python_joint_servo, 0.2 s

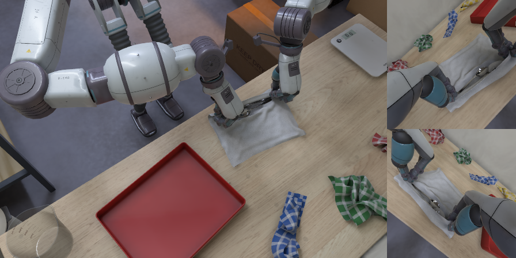R joints 101 43 -82 116 59 -83 65, 650 -72 895, -27 -3 -96, 95 14 -27, 0, tips 19 52 153, 30 65 155, 4 61 155. L joints 113 48 -96 112 66 -68 55, 685 132 887, -26 5 -96, -94 23 27, 0, tips 19 -52 153, 31 -58 153, 7 -64 156. Torso joints 428. Base. Camera 1067 -472 1790, -41 29 -87, 58 81 0
right.servo_j([1.771, 0.750, -1.425, 2.029, 1.031, -1.447, 1.136])
right.gripper.move(0.000)
right.move_thumb(0.019, 0.052, 0.153)
right.move_index(0.030, 0.065, 0.155)
right.move_middle(0.004, 0.061, 0.155)
left.servo_j([1.978, 0.844, -1.682, 1.952, 1.154, -1.194, 0.965])
left.gripper.move(0.000)
left.move_thumb(0.019, -0.052, 0.153)
left.move_index(0.031, -0.058, 0.153)
left.move_middle(0.007, -0.064, 0.156)
torso.move(0.428)
base.move(0.000, 0.000, 0.000)

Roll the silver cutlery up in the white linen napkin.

right.servo_j([1.771, 0.755, -1.428, 2.029, 1.027, -1.447, 1.130])
right.move_thumb(0.025, 0.087, 0.137)
right.move_index(0.029, 0.040, 0.143)
right.move_middle(0.007, 0.049, 0.148)
left.servo_j([1.978, 0.847, -1.684, 1.951, 1.152, -1.196, 0.959])
left.move_thumb(0.025, -0.084, 0.138)
left.move_index(0.028, -0.038, 0.144)
left.move_middle(0.007, -0.051, 0.149)
